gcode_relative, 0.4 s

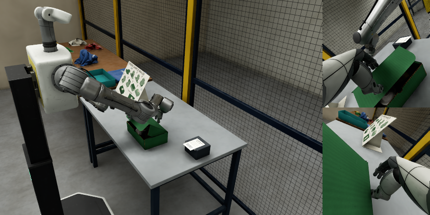R 686 33 70, -11 15 -98, 46 88 8, 44, tips 14 20 134, 25 80 136, 6 80 135, -12 81 132. L 508 5 171, 33 -12 -94, -88 32 -35, 59, tips 12 -13 134, 25 -89 135, 7 -88 135, -11 -89 132. Base. Camera -170 -1370 1063, 47 74 -48, 85 -53 2

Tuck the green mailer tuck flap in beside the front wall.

T1 M100 (thumb) -0.2 1.4 0.7
T2 G91 G1 X23.5 Y2.0 Z-24.9 A-3.5 B-9.4 C0.0 S58.0
T2 M100 (thumb) -0.1 -0.5 1.0
